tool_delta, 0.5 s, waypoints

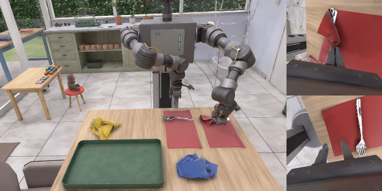R 187 698 1145, 0 100 -4, -4 -4 -100, 37. L 402 721 990, 2 81 59, -3 59 -81, 2. Base. Camera 756, -2 48 88, 100 4 0

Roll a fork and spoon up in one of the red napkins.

R500500500 L500510501500500500521
